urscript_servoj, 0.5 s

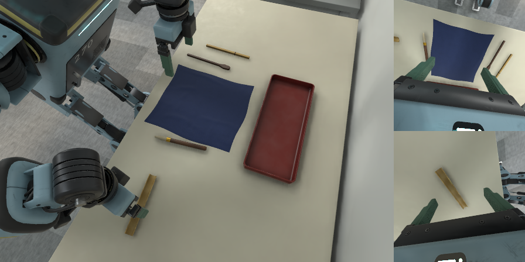R joints 101 75 -58 115 93 -99 -39, 444 -385 877, 0 8 -100, -98 20 1, 110. L joints 142 10 -85 96 -71 96 -92, 432 -22 993, 0 0 -100, 0 100 0, 110. Torso joints 316. Base. Camera 672 -433 1440, -22 43 -87, 92 39 -4
servoj([1.7624, 1.3011, -1.0137, 2.0075, 1.6161, -1.7287, -0.6838]) # right
rq_move(0) # right
servoj([2.4740, 0.1769, -1.4783, 1.6817, -1.2325, 1.6793, -1.6031]) # left
rq_move(0) # left
set_torso([0.316])
set_base([0.000, 0.000, 0.0000])

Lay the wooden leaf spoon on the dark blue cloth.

servoj([1.9260, 1.2184, -1.2000, 1.9675, 1.5584, -1.7333, -0.9177]) # right
servoj([2.4759, 0.1766, -1.4767, 1.6808, -1.2310, 1.6807, -1.6030]) # left
set_torso([0.315])
